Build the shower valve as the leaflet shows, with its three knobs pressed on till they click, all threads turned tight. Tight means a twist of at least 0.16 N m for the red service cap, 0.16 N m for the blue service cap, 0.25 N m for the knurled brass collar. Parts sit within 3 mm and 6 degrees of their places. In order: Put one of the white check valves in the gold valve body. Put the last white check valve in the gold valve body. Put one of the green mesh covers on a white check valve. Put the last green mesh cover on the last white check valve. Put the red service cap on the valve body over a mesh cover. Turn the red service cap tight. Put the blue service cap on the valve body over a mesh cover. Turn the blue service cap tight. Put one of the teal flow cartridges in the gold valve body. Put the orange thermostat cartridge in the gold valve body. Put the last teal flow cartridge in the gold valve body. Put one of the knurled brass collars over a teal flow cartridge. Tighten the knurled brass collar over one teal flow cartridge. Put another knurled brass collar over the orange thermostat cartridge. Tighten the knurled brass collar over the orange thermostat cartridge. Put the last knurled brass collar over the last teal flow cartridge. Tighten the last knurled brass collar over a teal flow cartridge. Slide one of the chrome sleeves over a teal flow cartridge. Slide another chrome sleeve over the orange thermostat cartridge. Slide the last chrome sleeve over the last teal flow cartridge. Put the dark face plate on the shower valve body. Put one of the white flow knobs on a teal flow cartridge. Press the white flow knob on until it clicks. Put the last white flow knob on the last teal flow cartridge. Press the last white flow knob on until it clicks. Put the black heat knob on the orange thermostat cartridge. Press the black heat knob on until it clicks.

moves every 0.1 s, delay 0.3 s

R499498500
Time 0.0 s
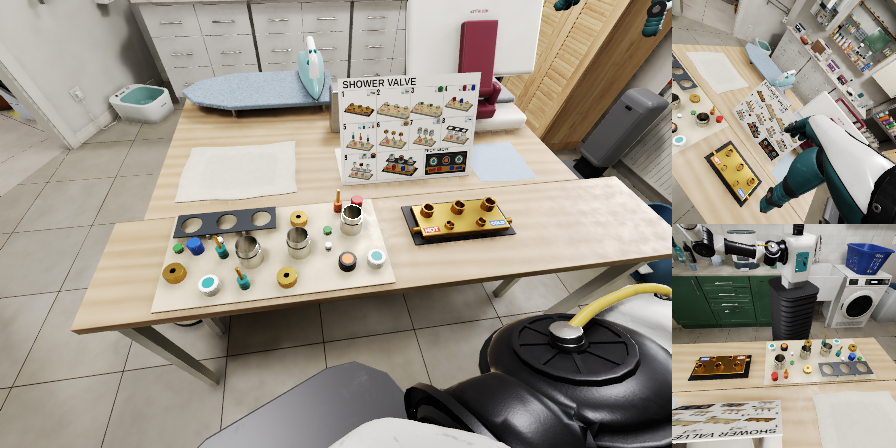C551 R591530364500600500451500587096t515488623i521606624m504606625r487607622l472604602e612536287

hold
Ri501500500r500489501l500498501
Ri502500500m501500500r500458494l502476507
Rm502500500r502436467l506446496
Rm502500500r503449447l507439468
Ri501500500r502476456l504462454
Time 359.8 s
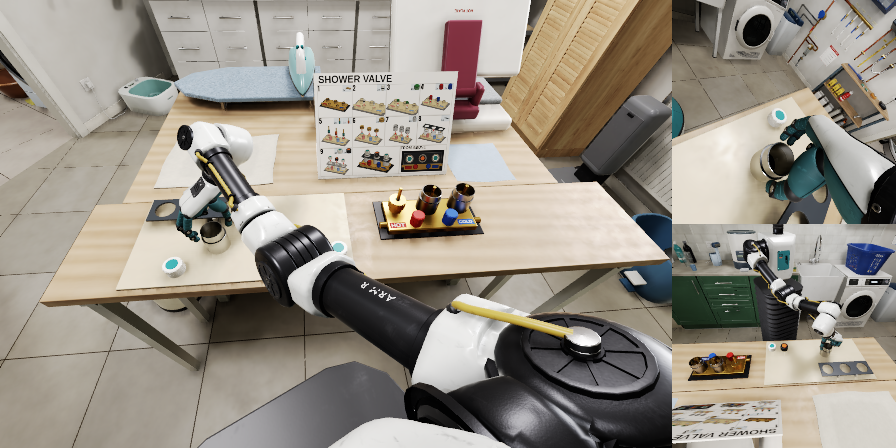C551 R428641356500600500414500449064t515508624i523586625m506586625r490540566l479539560e488594304

Rt500513500i500488500m500488500
Ri500488500m500488500
Rt500502500i500499500m500499500
Rt501510499i500498500m500498499r500500498l500500498
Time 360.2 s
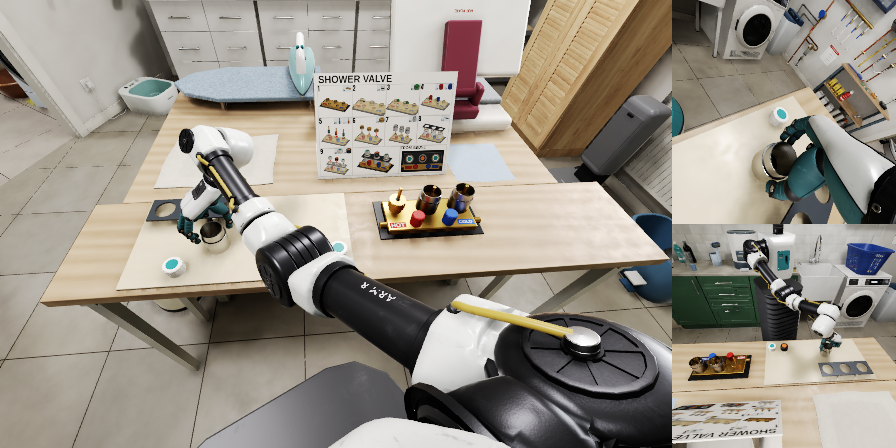C551 R428641356500600500414500449058t515511624i523583625m506583625r490540566l479539560e488594304

Rt502520496i499493499m499493498r500500497
Rt502525495i499489498m499489497l501500497
Rt501522495i499488498m500488497r500500497
Rt501524494i499485497m500485496r500500497l501500497
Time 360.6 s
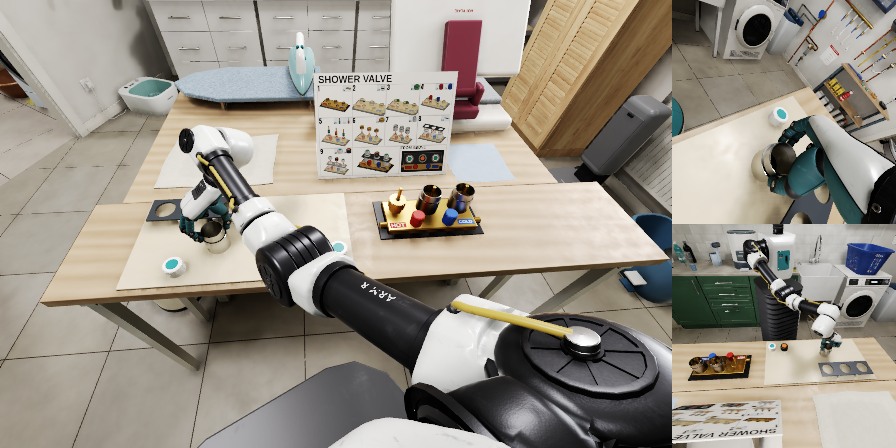C551 R428641356500600500414500449047t515517624i524578625m507579625r490540565l479539559e488594304

Rt501525494r500500497
Ri499486498r500500497l500500498
Rr500500497l500500498
R500494499
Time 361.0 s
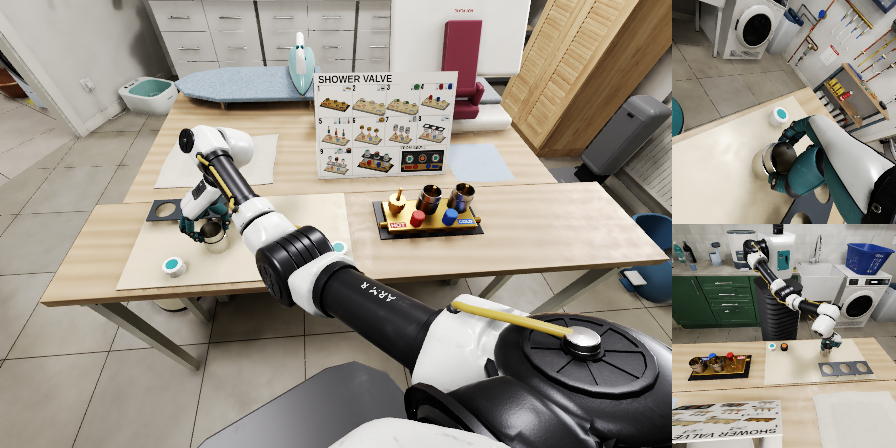C551 R428641356500600500414500449045t515518624i524577625m506578625r490540561l479539556e488594304

R500486499r500501498l500501498
R499472499
R500457498
R505447499500503500500t502526494r499501499l500501499
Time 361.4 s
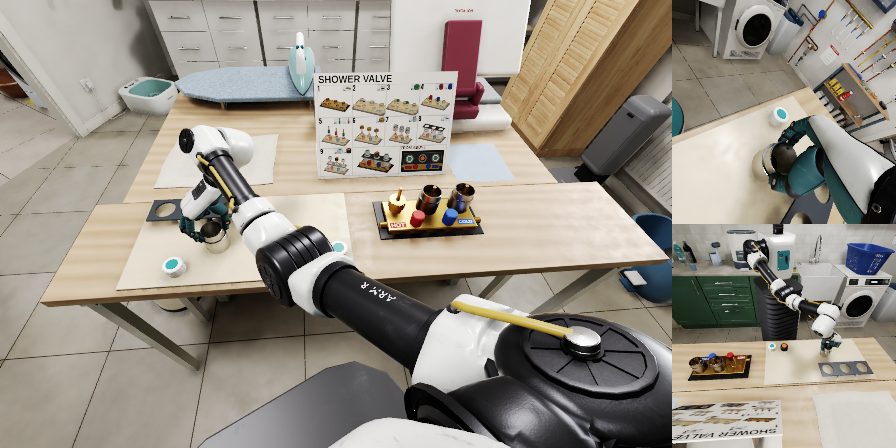C551 R428641356500600500414500449045t515517624i524577625m506578625r491540558l479539553e488594304

R514443502500507500500
R525451505499513500500
R534464507499517500500i498487498m500487497r500501499l500501499
R539480508499520500500
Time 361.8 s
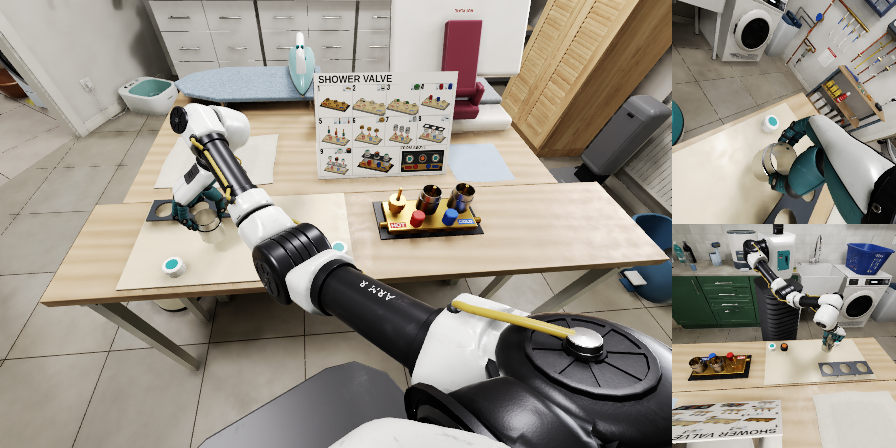C551 R430625356500600501413500451045t515517624i524577625m506578625r490541557l479541552e488593304

R540490508500521500500
R541495509500522499500t503526494r500502499
R540498509500521499500
R541499509500521499500
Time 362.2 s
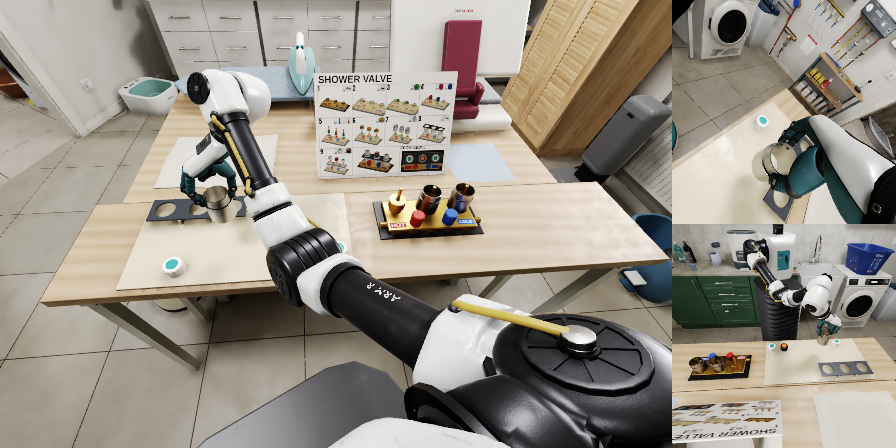C551 R442612359499600500404499472045t515517624i524577625m507578625r490542556l478542551e495600305

R540499509500520500500
R540499509500520500500
R540498509500521500500
R541498509500521499500
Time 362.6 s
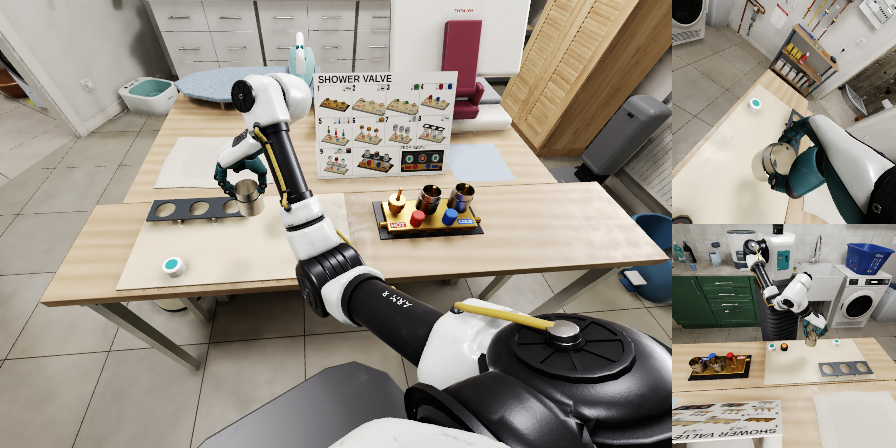C551 R458612363500600500400500501045t515517624i524577625m507578625r490543555l478542551e506608305

R540498508500521499500
R541499509500521500500
R540499509500521500500
R541498509500521500500
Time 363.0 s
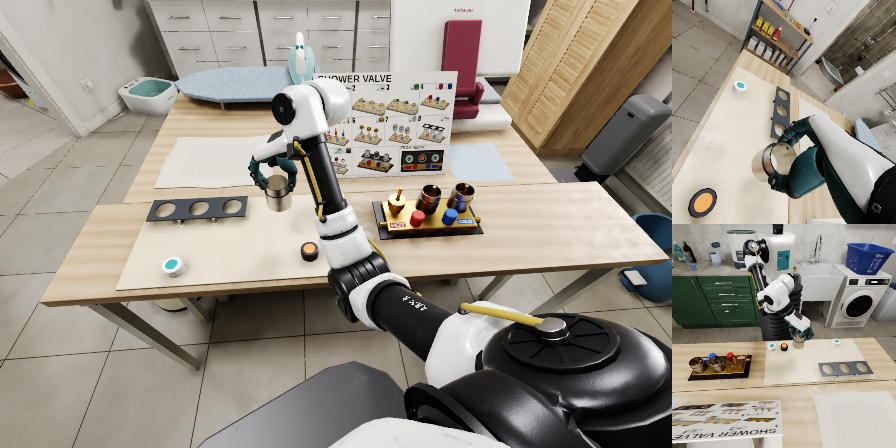C551 R474612367500600500404500528045t515517624i524577625m507578625r490543555l478542551e519614305

R540498509500521500500
R541498509500521499500
R540499508500521499500
R540498508500521499500
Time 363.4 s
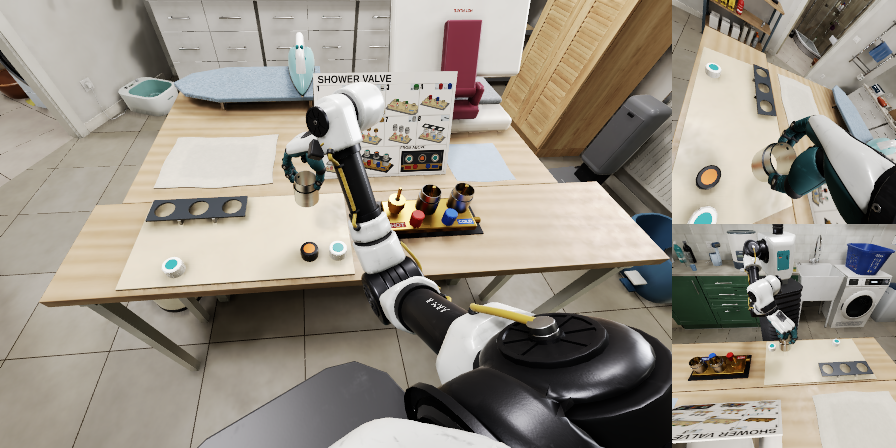C551 R490612371500600500416500554045t515517624i524577625m507578625r490543555l478542551e535617306

R540498508500521500500
R540498509501521500500
R541498509501521500500
R540498509500521500500
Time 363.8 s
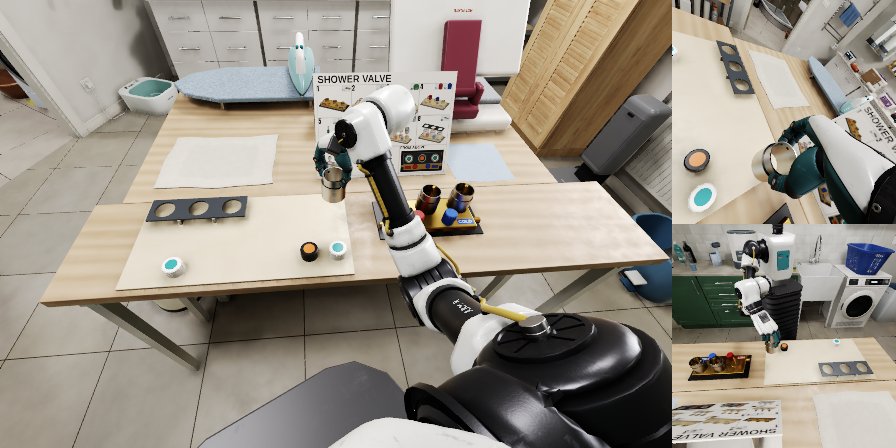C551 R505612375500600500434500575045t515517624i524577625m507578625r490543555l478542551e551616305

R540498509500521500500
R540498509500521499500
R540498509500521499500
R539498509500520499500
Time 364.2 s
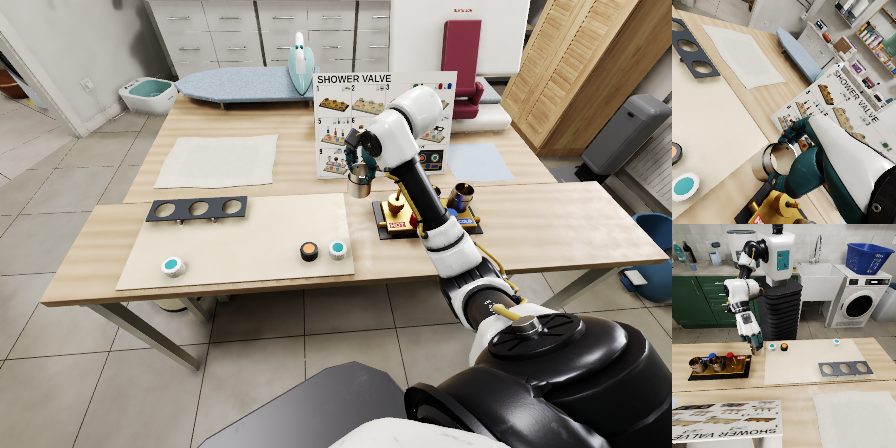C551 R521612379499600500458500591045t515517624i524577625m507578625r490543555l478542551e568612304

R537499508500519500500
R532500506501517500500
R523501504501512500500
R512501502500507499500
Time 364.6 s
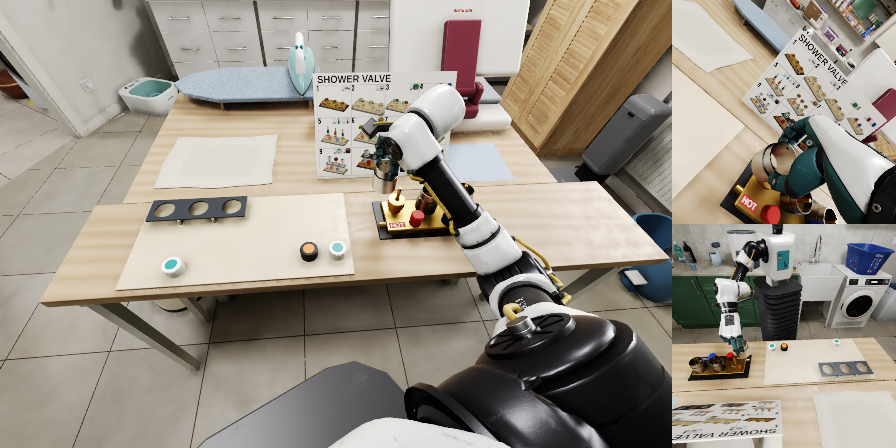C551 R536612383500600500484500599045t515517624i524577625m507578625r490543555l478542551e581604302

R504499501
R500498500500501500500
Rt501526494
hold
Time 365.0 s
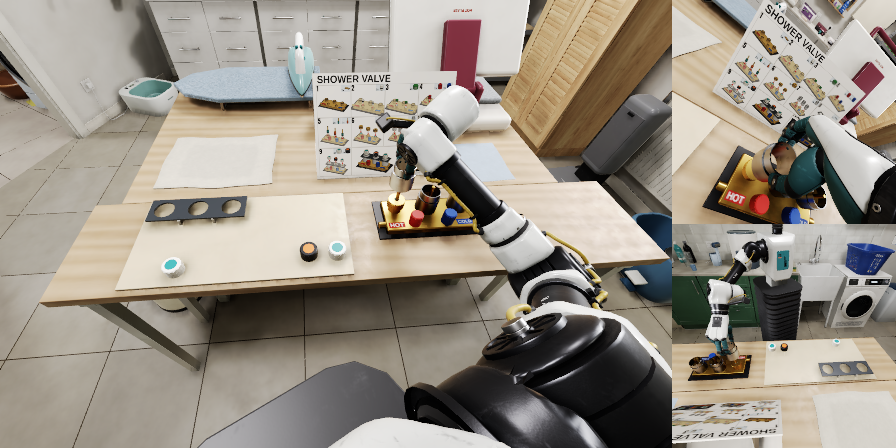C551 R545613385500600500499500600045t515517624i524577625m507578625r490543555l478542551e585601301

R499499498
R498503498
R497509499
R497517499
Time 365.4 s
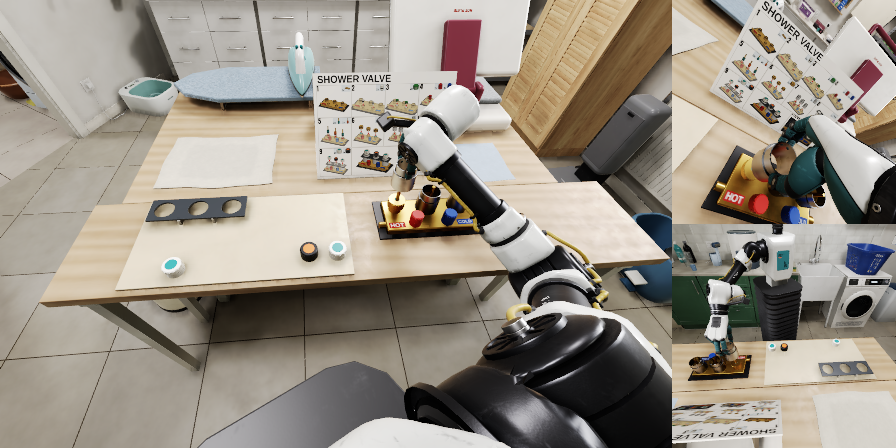C551 R545613385500600500499500600045t515517624i524577625m507578625r490543555l478542551e586601301

R498522499
R499523499
R499521499
R499516499
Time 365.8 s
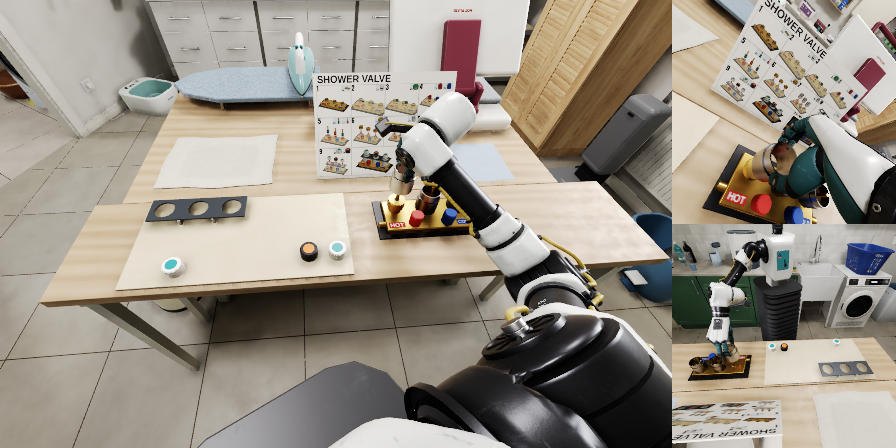C551 R544618385500600500499500600045t515517624i524577625m507578625r490543555l478542551e585604298

R499512499
R499513499
R499516499
R500517499
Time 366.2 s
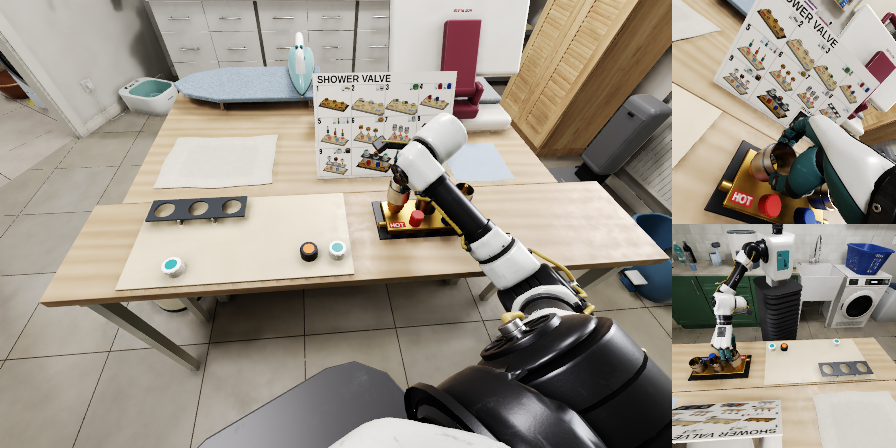C551 R544626385500600500499500600045t515517624i524577625m507578625r490543555l478542551e583608296

R499516499
R500513499
R499510499
hold
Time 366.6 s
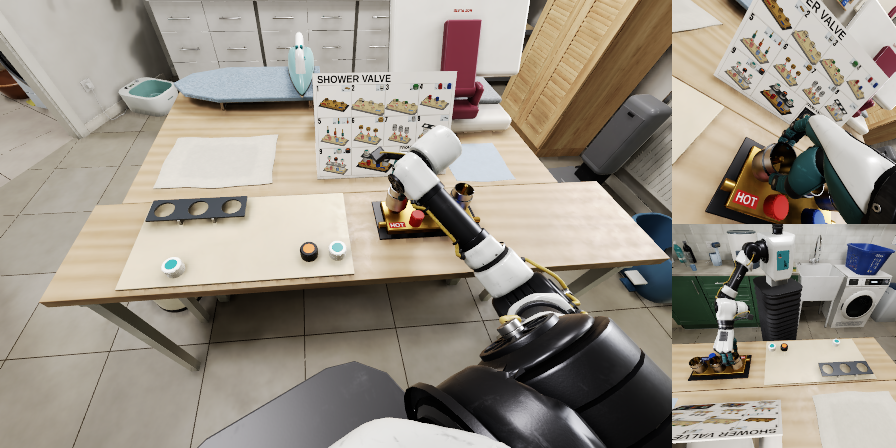C551 R544633385500600500499500600045t515517624i524577625m507578625r490543555l478542551e581611293

hold
hold
Rt501513498i499493499m500493499
Rt500501500i500499500m500499500
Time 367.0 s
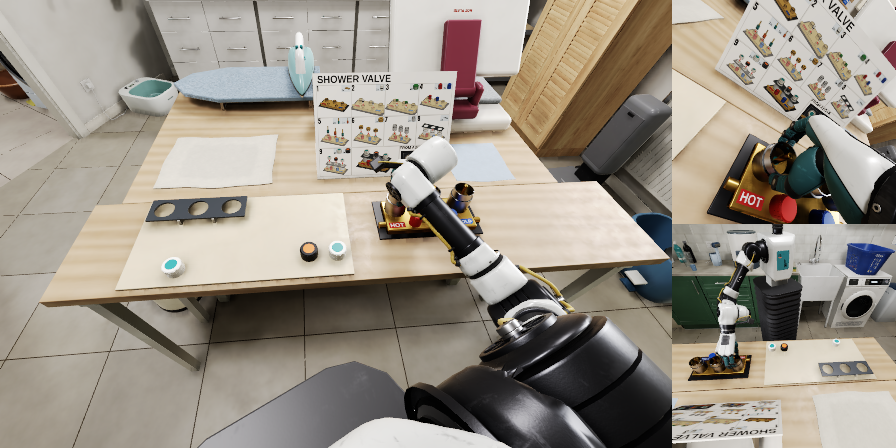C551 R544637385500600500499500600046t514517624i524577625m507578625r490543555l478542551e580613292

Rt500498500i500502500m500502500
R499497498t500496500i500504500m500504500
R499492498t500491500i500509500m500509500r500499502l500499501
R498484500i500508500r500498506l501497503
R490474504500502500500t501495500i500504500m500503500r500498504l500499504
R479469508500504500500t501495500i500505500m500504500r500498507l500499503
R465473514500507500500t501487500i500513500m500512500l500499505
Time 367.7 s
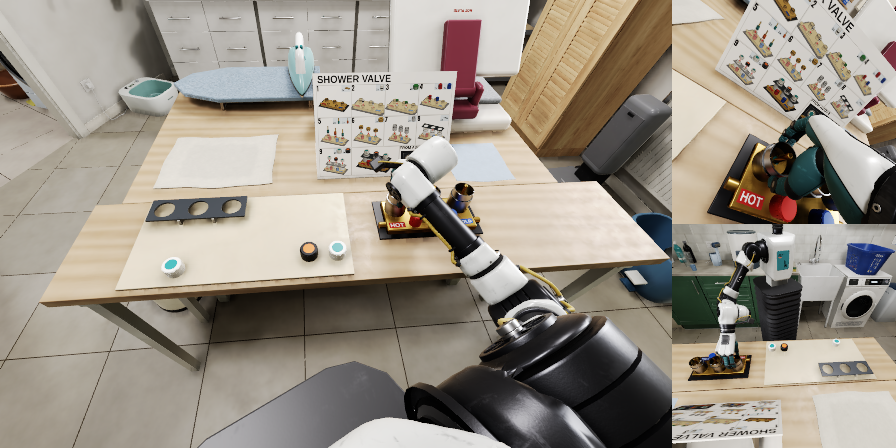C551 R544636385500600500499500600059t514510625i524584626m507584626r490543556l478541551e581612293

R455482519500509500500t500488500r500499505
R451491521500510500500l501499504
R455496518500510499500
R465497513500508499500
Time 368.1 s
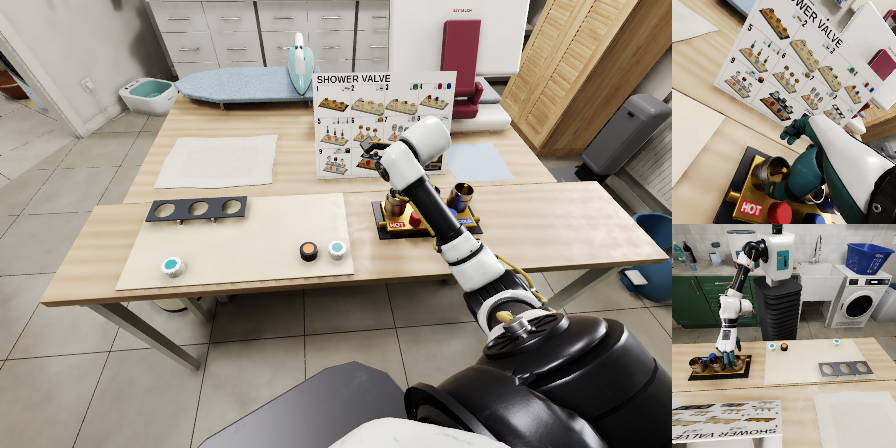C551 R535626389500600500506500600080t515499625i524595626m507594626r490540564l478539557e558617302

R476498508500505500500
R489498504
hold
hold
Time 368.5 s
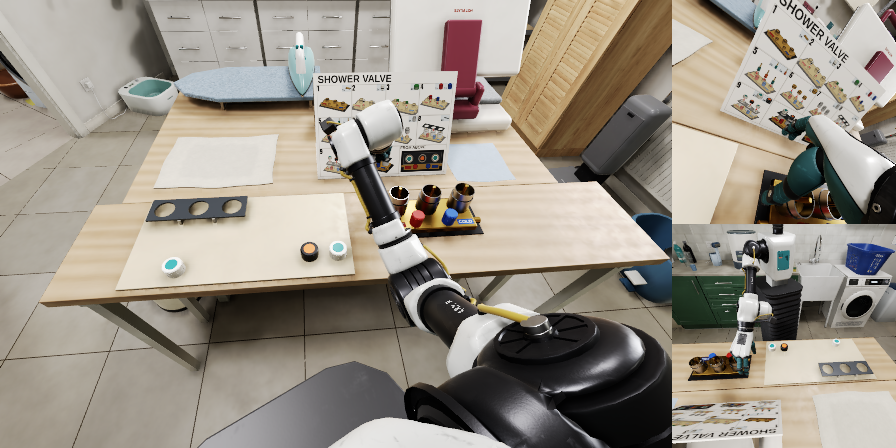C551 R520624396500600500518500598089t515495625i524599626m507599626r490540566l479539559e536616306

hold
hold
B500500504
B500500514
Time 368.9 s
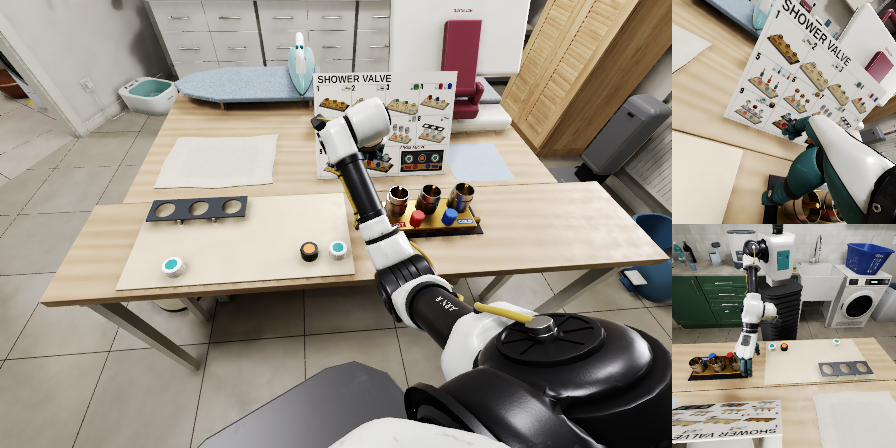C551 R518624397500600500519500598089t515495625i524599626m507599626r490540566l479539559e534616306

B500500529
B500500545
B500500558
B500500568
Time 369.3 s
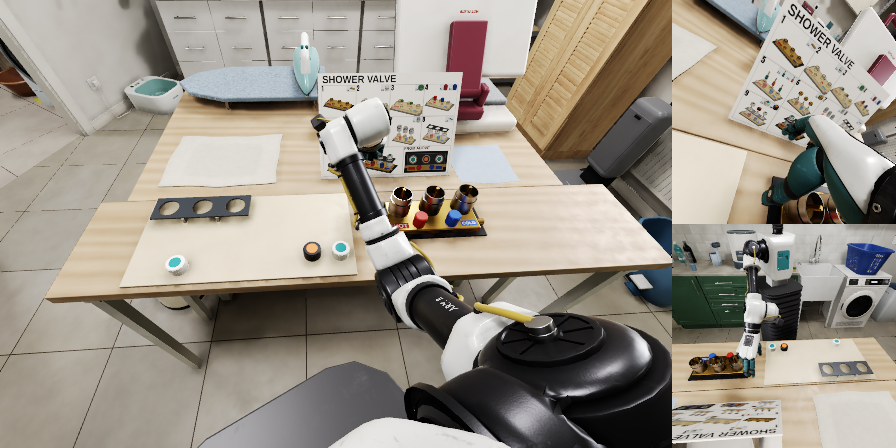C551 R518624397499600500519500598089t515495625i524599626m507599626r490540566l479539559e534616306

B500500574
B500500577
B500500575
B500500571
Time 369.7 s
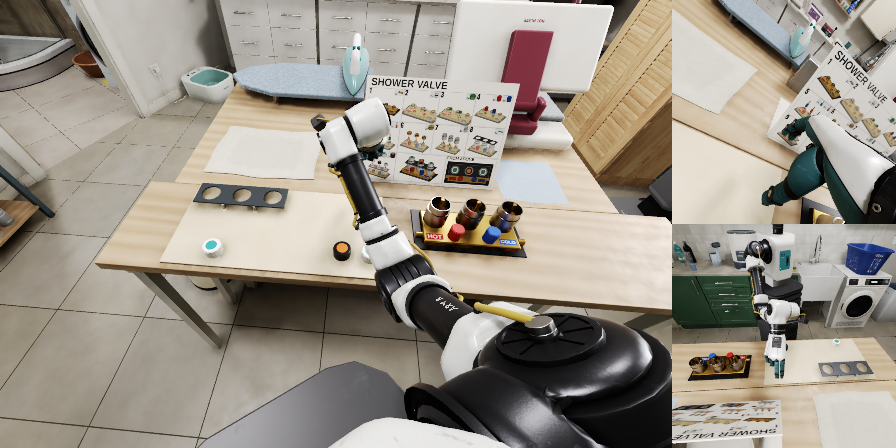C551 R518624397500600500519500598089t515495625i524599626m507599626r490540566l479539559e534616306

B500500562
B500500550
B500500537
B500500521
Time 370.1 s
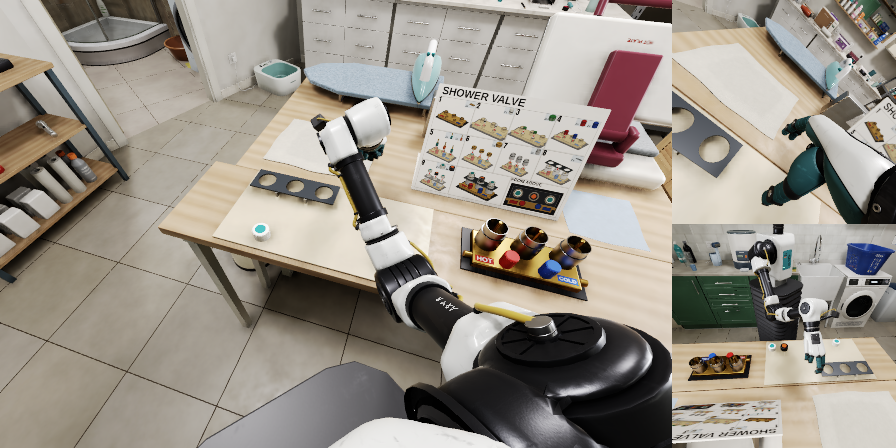C551 R518624397500600500519500598089t515495625i524599626m507599626r490540566l479539559e534616306

hold
hold
hold
hold
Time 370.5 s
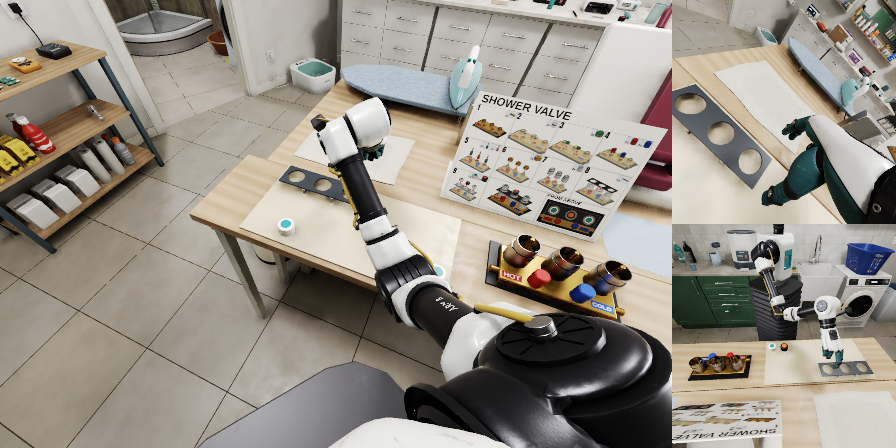C551 R518624397500600500519500598089t515495625i524599626m507599626r490540566l479539559e534616306

hold
R495502501500501500500
R489506504500502500500
R479513508500505499500
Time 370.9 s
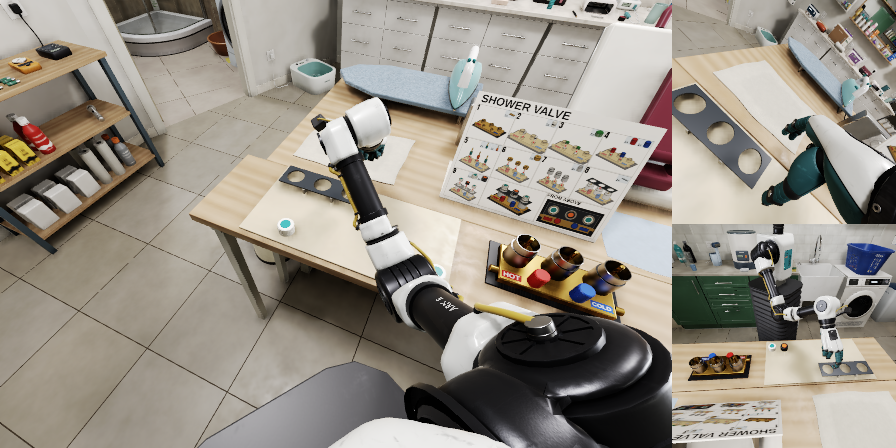C551 R518624397500600500519500598089t515495625i524599626m507599626r490540566l479539559e534616306

R471518511501507500500
R464524514501508500500
R462526516501509500500
R462526516500508500500
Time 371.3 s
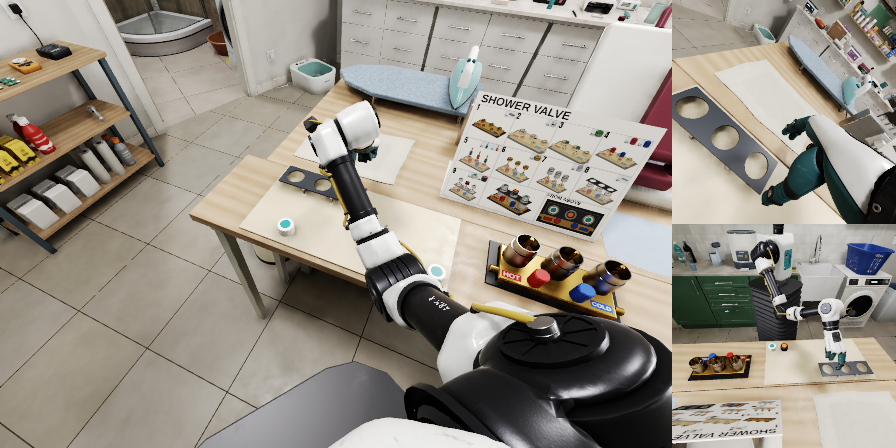C551 R512629400500600500524500597089t515495625i524599626m507599626r490540566l479539559e526615306

R467523514500508500500
R475518510500506500500
R483511506501504500500
R492504503
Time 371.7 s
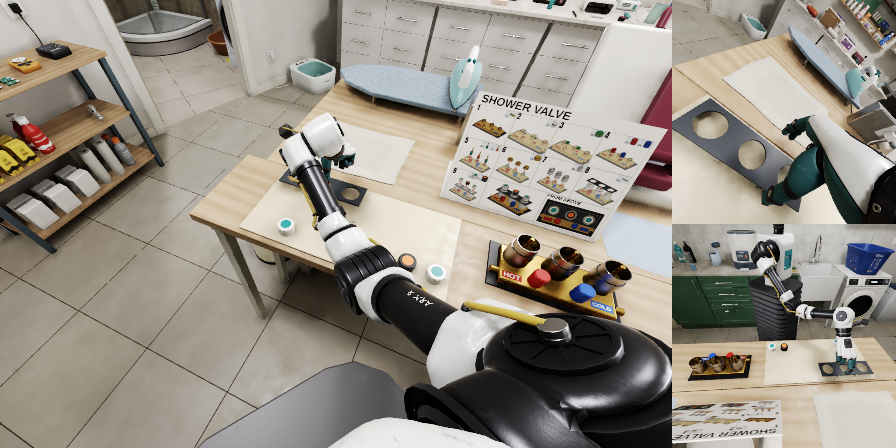C551 R498640406500600499535501594089t515495625i524599626m507599626r490540566l479539559e514609308

R496500500
hold
hold
R500505498500501500500
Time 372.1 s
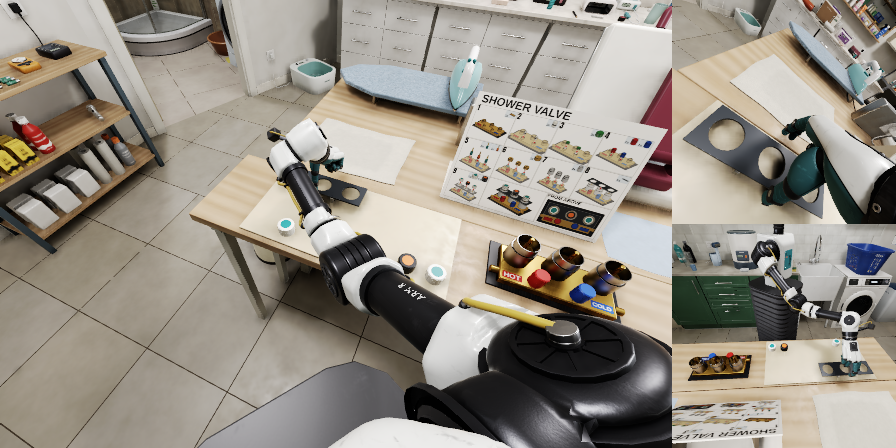C551 R493643408500600500538500593089t515495625i524599626m507599626r490540566l479539559e510606310

R500512498
R499516498
R499513499
R500507499
R500502499
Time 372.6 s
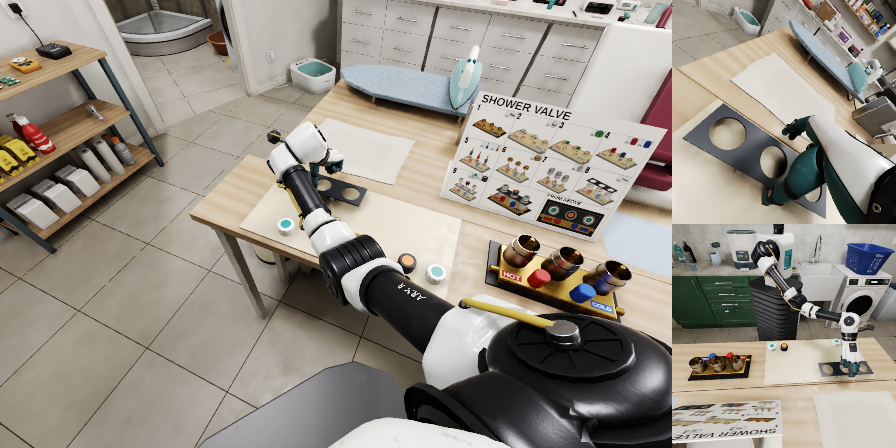C551 R493647408500600500539500592089t515495625i524599626m507599626r490540566l479539559e510606309

hold
Rt500505500i500495500m500495500
Rt500511500i500489500m500488500
Rt500511500i500489500
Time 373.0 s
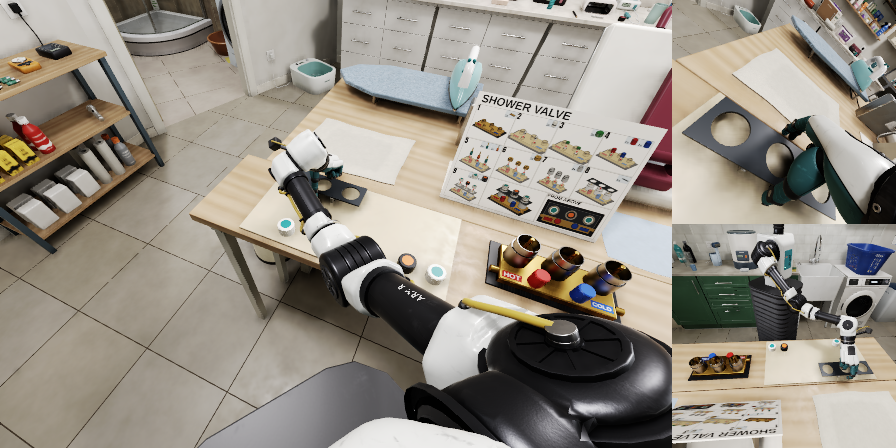C551 R493650408500600500539500592089t515495625i524599626m507599626r490540566l479539559e510606309

Rt500510500i500490500m500490500
Rt500504500i499500500m500499499
Rt501518500i499495500m499494499r500501498l500501498
Rt502531498i499489500m499488498r500500497l501500497
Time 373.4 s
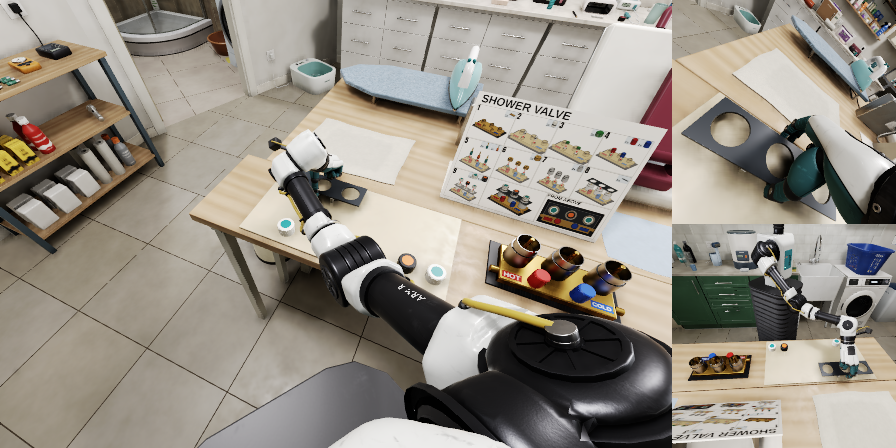C551 R493650408500600500539500592073t515502624i524590626m507590626r490540566l479539559e510606309

Rt502532497i499486500m500486498l501500497
Rt501533496i499482499m500482497r500500497l501500497
Rr500500497
Rl500500498
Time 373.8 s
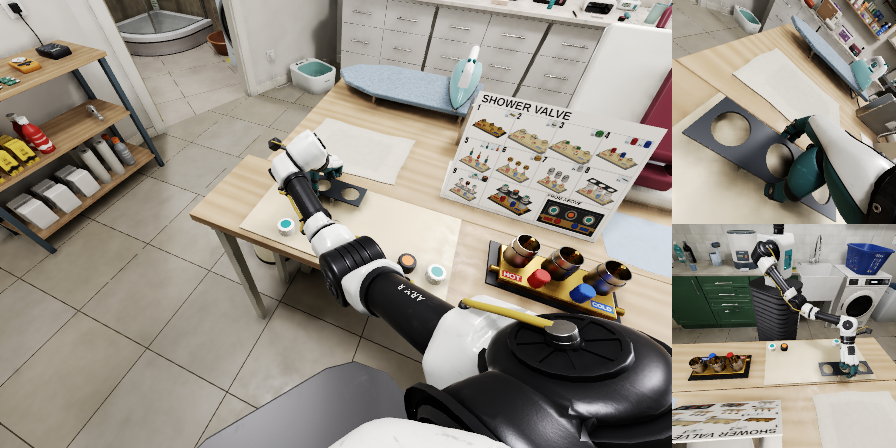C551 R493650408500600500539500592071t515505625i523590625m506590625r490540564l479539557e510606309

Rr500500497l500500498
hold
Ri499484500r500501497l500501498
R500494499
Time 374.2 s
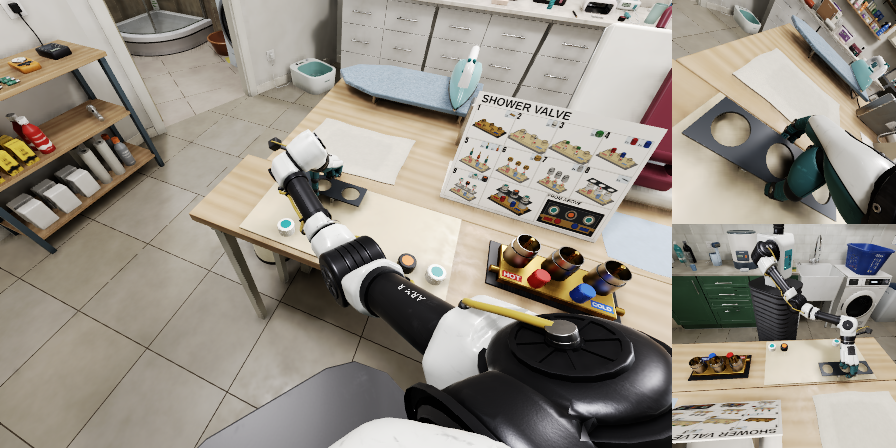C551 R493650408500600500539500592070t515504625i523589625m506589625r491540560l479539554e510606309

R500488499
R500476499r499501499l500501499
R500462498
R505452497500498500500
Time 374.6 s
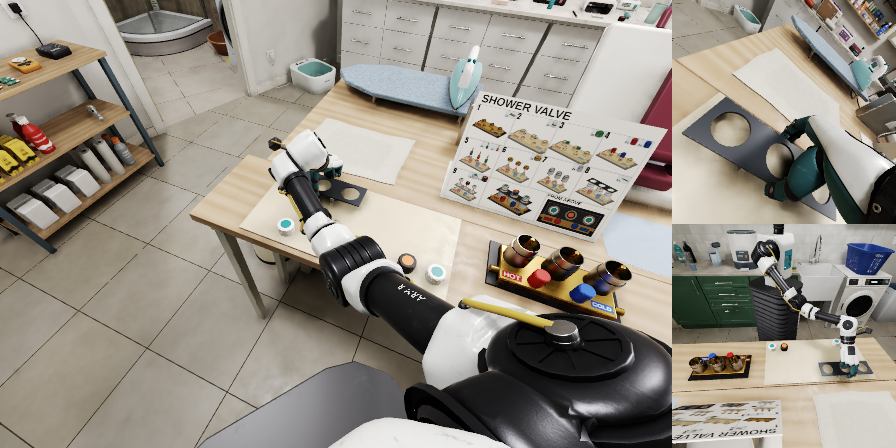C551 R493649408500600500539500592070t515504625i523590625m506589625r491541558l479540552e510606309

R514448495500495499500r500501499l500501499
R527455492500491499500
R540465488500487500500
R548480486500485500500
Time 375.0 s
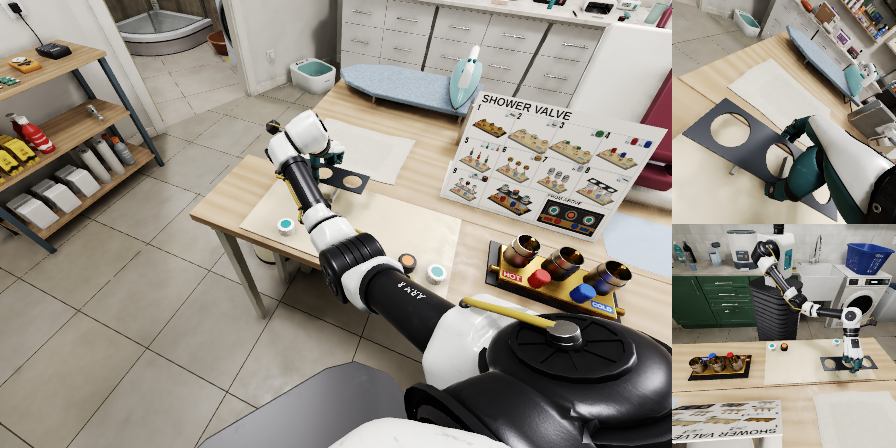C551 R496633408500600500536500593070t515504625i523590626m506589625r490542557l478541551e511605310

R548489486500485500500
R540495488500487500500
R528497491500490500500
R516498494500494500500
